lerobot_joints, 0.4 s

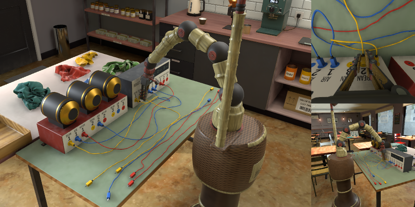R joints 9 29 35 76 6 30 -18, 706 -91 69, 19 2 -98, -8 100 0, 13. Torso joints 307. Base. Camera -507 1332 1135, 53 -68 -51, -78 -62 1
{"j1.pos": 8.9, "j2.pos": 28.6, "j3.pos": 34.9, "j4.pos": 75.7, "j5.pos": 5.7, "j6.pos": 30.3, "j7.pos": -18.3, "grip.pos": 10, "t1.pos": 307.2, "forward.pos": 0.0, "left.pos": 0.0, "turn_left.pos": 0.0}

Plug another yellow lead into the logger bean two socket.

{"j1.pos": 8.6, "j2.pos": 30.0, "j3.pos": 34.2, "j4.pos": 73.7, "j5.pos": 5.9, "j6.pos": 30.0, "j7.pos": -18.2, "grip.pos": 0, "t1.pos": 307.2, "forward.pos": -0.1, "left.pos": 0.0, "turn_left.pos": 0.0}
